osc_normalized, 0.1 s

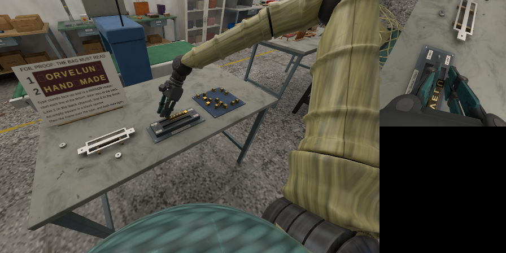R 672 -102 92, -11 49 -87, 98 21 0, 19. Base. Camera 126 -29 542, 65 -25 -72, -36 -93 0

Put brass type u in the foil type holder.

[-0.002, -0.002, -0.017, 0.000, 0.000, 0.000, 1.00, 0.000, 0.000, 0.000]
